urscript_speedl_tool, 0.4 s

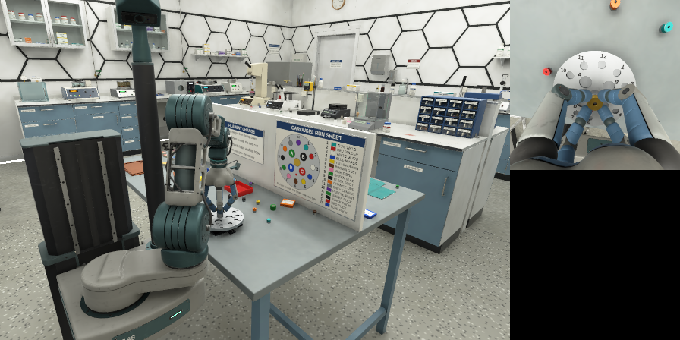R -119 486 977, 0 100 0, 11 0 -99, 22, tips 0 -20 157, 20 0 157, 0 20 157, -21 0 157. Base. Camera 1407, 1 33 94, 100 -2 0

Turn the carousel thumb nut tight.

speedl(in_tool([0.002, 0.000, 0.001, 0.00, 0.00, 0.00]), a=5)
rq_move(208)
set_thumb([0.000, -0.021, 0.005])
set_index([0.029, -0.003, 0.009])
set_middle([0.000, 0.031, 0.011])
set_ring([-0.029, -0.003, 0.008])
set_base([0.000, 0.000, 0.000])
